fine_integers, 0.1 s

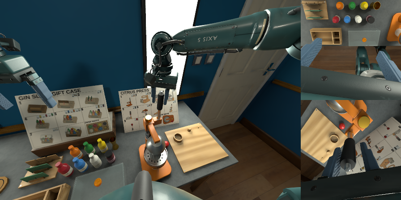R 444 -62 365, 1 0 -100, 31 95 0, 37. L 349 320 443, 1 0 -100, 0 -100 0, 110. Base. Camera 116 -5 618, 80 -4 -60, -6 -100 0
44424,-6210,36514,4983,30969,42,3745,34932,32003,44290,31404,9,113,11000,0,0,0

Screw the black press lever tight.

44444,-6217,36520,-2518,31253,-17,3745,34930,32014,44290,31404,10,112,11000,8,3,1
